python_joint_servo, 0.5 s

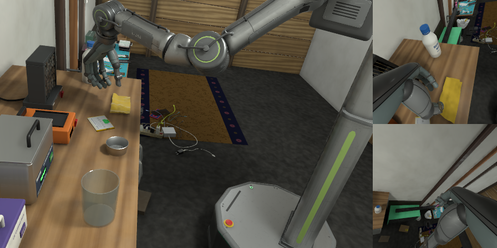R joints 132 14 21 15 -114 20, 674 -21 1756, 0 0 -100, 100 0 0, 114, tips 18 -13 147, 25 124 148, 5 125 149, -15 125 145, -33 123 122. L joints 30 33 68 41 -86 -5, 664 462 890, -39 -11 -92, -92 11 38, 40, tips 18 -27 148, 25 -84 149, 5 -85 149, -15 -85 145, -33 -88 130. Torso joints 871. Camera -11 1275 1365, 36 -79 -50, -85 -49 17
right.servo_j([2.312, 0.245, 0.371, 0.264, -1.988, 0.351])
right.gripper.move(0.114)
right.move_thumb(0.018, -0.013, 0.147)
right.move_index(0.025, 0.124, 0.148)
right.move_middle(0.005, 0.125, 0.149)
right.move_ring(-0.015, 0.125, 0.145)
right.move_little(-0.033, 0.123, 0.122)
left.servo_j([0.526, 0.578, 1.184, 0.709, -1.501, -0.088])
left.gripper.move(0.040)
left.move_thumb(0.018, -0.027, 0.148)
left.move_index(0.025, -0.084, 0.149)
left.move_middle(0.005, -0.085, 0.149)
left.move_ring(-0.015, -0.085, 0.145)
left.move_little(-0.033, -0.088, 0.130)
torso.move(0.871)

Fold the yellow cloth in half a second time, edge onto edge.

left.servo_j([0.440, 0.622, 1.278, 0.889, -1.375, -0.436])
left.move_index(0.025, -0.085, 0.149)
left.move_ring(-0.015, -0.086, 0.145)
